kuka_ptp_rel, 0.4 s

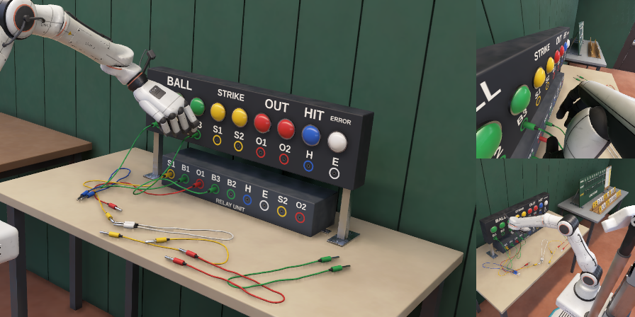R joints -7 30 86 -69 64 118, 795 -54 220, 49 1 -87, 0 -100 -1, 24, tips 24 35 155, 23 99 157, 9 62 106, -14 57 93, -31 55 84. Torso joints 523. Base. Camera -639 -1308 755, 77 56 -30, 60 -80 7

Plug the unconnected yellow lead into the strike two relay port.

PTP_REL {A1 6.13, A2 -4.40, A3 1.16, A4 19.60, A5 -0.51, A6 -32.08}
GRIP(24.5)
